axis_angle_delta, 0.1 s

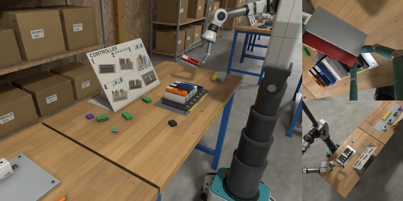R 424 -205 991, 17 38 -91, -91 -28 -30, 87, tips 0 -107 195, 17 13 199, -18 13 199. Base. Camera -15 967 1398, 48 -74 -48, -83 -55 2

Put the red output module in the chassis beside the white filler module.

position: -2.5 5.0 0.1; rotation: 0.83 0.49 -0.26 17.6; gripper: 7.3; thumb: 0.0 3.0 1.0; index: -0.7 -2.2 -0.6; middle: 0.8 -2.2 -0.6
